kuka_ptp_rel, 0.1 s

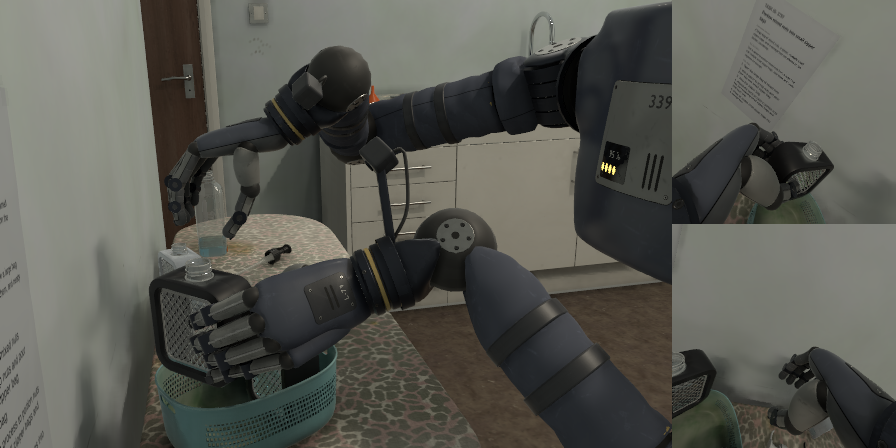R joints 70 39 -63 121 29 -99 82, 568 -144 940, 31 5 -95, 92 -29 28, 42, tips 15 18 124, 21 75 125, 4 75 126, -12 75 122, -28 77 109. L joints 23 14 -42 123 -20 -74 113, 558 22 889, 64 -64 -43, -72 -70 -4, 34, tips 15 -21 124, 21 -71 125, 4 -70 125, -12 -69 122, -27 -88 110. Torso joints 573. Camera 555 565 1126, -19 -94 -27, -98 20 -3

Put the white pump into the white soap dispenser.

R: PTP_REL {A1 -1.07, A2 1.69, A3 0.14, A4 -1.27, A5 2.15, A6 0.67, A7 -1.99}
L: PTP_REL {A1 0.17, A2 2.20, A3 0.65, A4 0.38, A5 3.80, A6 2.61, A7 -1.37}
L: GRIP(19.3)
